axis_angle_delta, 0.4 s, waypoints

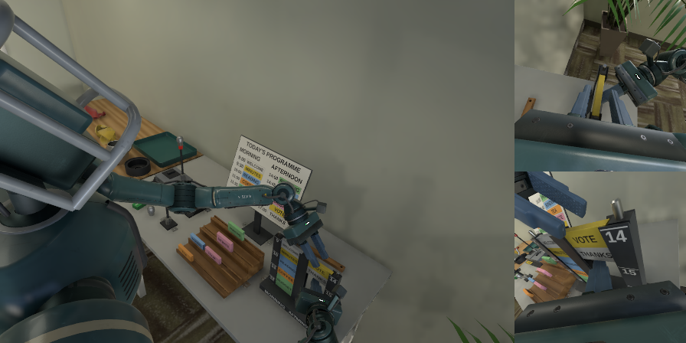R 595 -60 167, 56 77 -31, 74 -63 -21, 0. L 604 -45 253, 21 -68 -70, -96 -29 0, 34. Base. Camera 135 -445 897, 44 72 -54, 87 -48 6

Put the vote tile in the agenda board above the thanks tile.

right position: -0.1 0.0 -2.5; rotation: -0.57 0.63 -0.52 2.1; gripper: 0.1
left position: -2.9 7.3 4.2; rotation: -0.98 -0.19 -0.01 0.6
base: 0.0 0.0 0.0
